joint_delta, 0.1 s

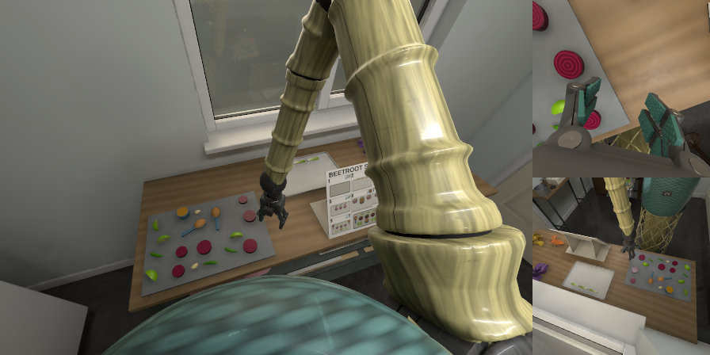R joints 127 5 12 128 -92 -13 135, 529 -153 98, -1 -2 -100, -63 -78 2, 73. Torso joints 829. Base. Head -15 48. Camera 126 -18 815, 65 -17 -74, -26 -97 0

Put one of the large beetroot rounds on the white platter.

R486481556515431468569500 B500500500
